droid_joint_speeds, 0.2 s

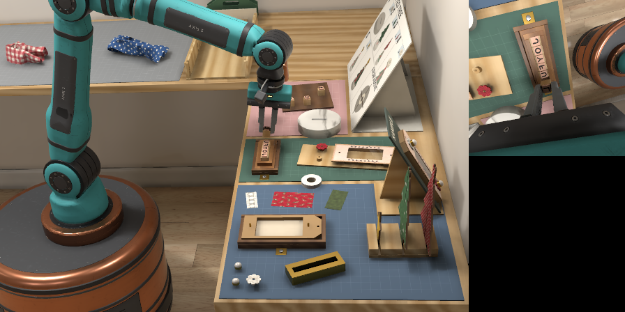R joints 10 9 98 -2 80 -103, 701 -124 874, -13 -1 -99, -99 -6 13, 19. Camera 983 -1813 1862, -18 83 -53, 98 17 -8

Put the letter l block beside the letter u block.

[-0.01, 0.01, -0.01, 0.00, 0.03, 0.02, 1.00]
